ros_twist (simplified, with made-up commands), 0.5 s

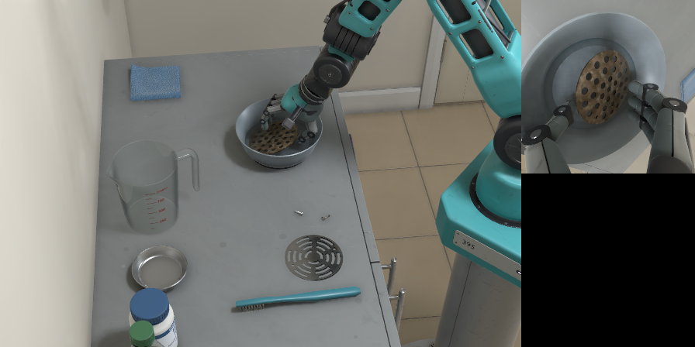R 150 -448 60, 13 -45 -88, 25 -85 47, 58, tips 0 -42 120, 19 30 123, 0 30 123, -19 30 123. Camera 1166 346 1248, -54 -45 -72, -64 77 -1

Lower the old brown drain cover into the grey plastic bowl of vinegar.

twist: {linear: {x: 0.003, y: -0.009, z: -0.010}, angular: {x: 0.00, y: 0.00, z: 0.00}}
gripper: {position: 0.094}
thumb: {thumb_x: 0.000, thumb_y: -0.010, thumb_z: 0.007}
index: {index_x: 0.000, index_y: 0.036, index_z: 0.000}
middle: {middle_x: 0.000, middle_y: 0.034, middle_z: 0.000}
ring: {ring_x: 0.000, ring_y: 0.036, ring_z: 0.000}
